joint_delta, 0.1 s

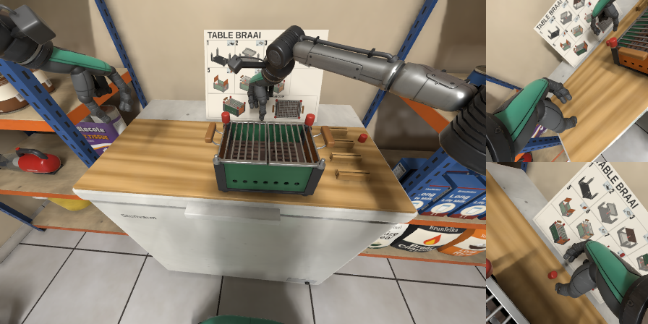R joints 104 14 -92 64 74 -59 33, 681 15 102, 1 0 -100, 93 36 1, 55, tips 15 12 125, 24 82 126, 7 82 126, -10 41 66, -21 39 59. L joints 143 82 -114 113 93 -69 16, 497 326 193, -1 0 -100, -96 27 1, 36, tips 15 -21 125, 24 -72 125, 6 -73 126, -10 -40 66, -22 -39 60. Torso joints 202. Base. Head 5 36. Camera 163 9 401, 69 8 -72, 9 -100 -2

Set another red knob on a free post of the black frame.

R473503491506475523515499t500500500i500500500m500500500r500500500l500500499 L499500499500500501500499t500500500m500500500r500500499l500500500 B500500500
